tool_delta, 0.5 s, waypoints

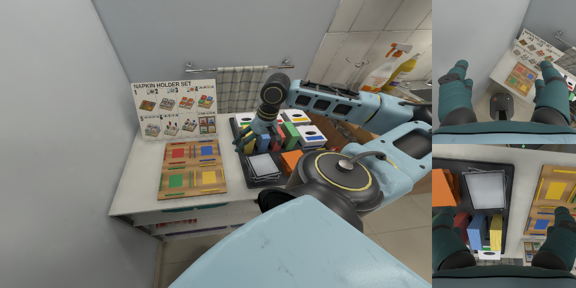R 156 414 360, -1 100 -1, -98 -1 -19, 112, tips 19 -83 121, 19 84 120, -19 84 120, -19 -84 120. L -283 -108 196, -37 77 52, 77 -6 63, 112, tips 19 66 131, 19 -66 131, -19 -66 131, -19 66 131. Base. Head -41 49. Camera 601, 0 75 66, 100 0 0

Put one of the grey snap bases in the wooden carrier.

R515445574501499495500t500514508i500484509m500484509r500516509 L500499500 B500500500
